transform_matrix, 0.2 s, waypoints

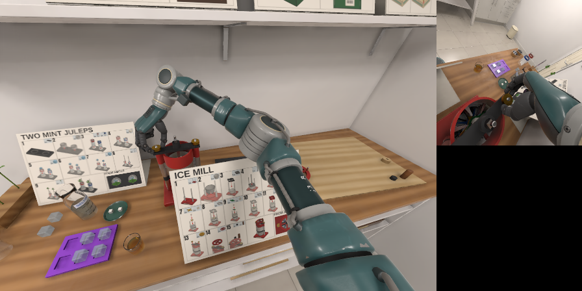R 575 87 264, -1 1 -100, -43 90 1, 26, tips 15 26 124, 24 67 125, 7 68 125, -10 40 66, -22 39 59. Base. Head -14 37. Camera 139 -22 573, 77 -20 -61, -25 -97 0
matrix: -0.904 -0.428 -0.006 0.575 -0.428 0.904 0.008 0.087 0.002 0.010 -1.000 0.264; gripper: 0.026; thumb: 0.015 0.026 0.124; index: 0.024 0.067 0.125; middle: 0.007 0.068 0.125; ring: -0.010 0.040 0.066; little: -0.022 0.039 0.059
base: 0.000 0.000 0.000
head: -0.250 0.650

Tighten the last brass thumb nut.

matrix: -0.894 -0.448 -0.005 0.574 -0.448 0.894 0.005 0.086 0.002 0.007 -1.000 0.264; gripper: 0.018; thumb: 0.015 0.030 0.124; index: 0.024 0.062 0.125; middle: 0.007 0.063 0.125; ring: -0.010 0.040 0.067; little: -0.021 0.039 0.059
